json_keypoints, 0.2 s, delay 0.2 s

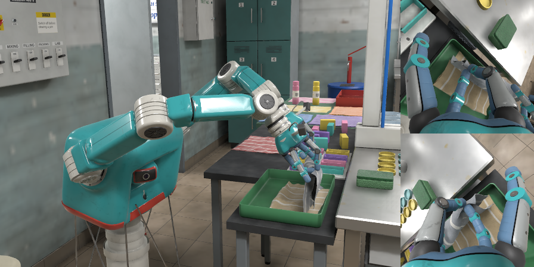R 723 -105 138, 63 5 -78, -77 -6 -63, 0, tips 0 -12 121, 79 0 120, 0 2 119, -79 0 120. L 663 95 134, 63 4 -78, 78 4 63, 0, tips 0 11 125, 79 0 120, 0 -2 126, -81 0 119. Base. Camera 972 -1194 509, -46 86 -24, 89 46 -3
{"right": {"points": [647.9, -111.2, 230.8, 731.0, -104.6, 143.9, 715.4, -105.8, 131.2], "thumb": [0.0, -11.7, 121.2], "index": [78.9, 0.0, 120.0], "middle": [0.0, 1.8, 119.4], "ring": [-78.7, 0.0, 120.0]}, "left": {"points": [587.6, 89.5, 227.6, 670.9, 95.1, 140.7, 655.4, 94.3, 128.1], "thumb": [0.0, 10.8, 124.6], "index": [79.4, 0.0, 120.0], "middle": [0.0, -1.9, 126.2], "ring": [-81.3, 0.0, 119.5]}, "base": [0.0, 0.0, 0.000]}

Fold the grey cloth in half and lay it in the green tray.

{"right": {"points": [638.2, -114.1, 223.3, 716.9, -107.7, 132.4, 700.4, -109.0, 120.4], "thumb": [0.0, -9.8, 120.2], "index": [79.0, 0.0, 120.0], "middle": [0.0, 0.9, 119.2], "ring": [-79.4, 0.0, 120.1]}, "left": {"points": [605.8, 92.6, 222.8, 684.4, 97.9, 131.7, 668.1, 97.1, 119.9], "thumb": [0.0, 1.6, 119.8], "index": [80.0, 0.0, 119.6], "middle": [0.0, 10.4, 120.2], "ring": [-81.7, 0.0, 119.3]}, "base": [0.0, 0.0, -0.001]}
